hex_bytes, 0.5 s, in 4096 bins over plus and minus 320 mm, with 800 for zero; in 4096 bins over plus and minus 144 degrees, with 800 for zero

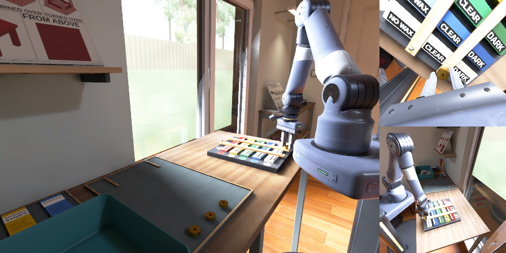R 463 334 931, 0 100 0, -34 0 94, 33. Base. Camera 395, 0 24 97, 100 1 0

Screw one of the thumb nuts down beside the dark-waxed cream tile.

8018018058018015D8DC7800800800
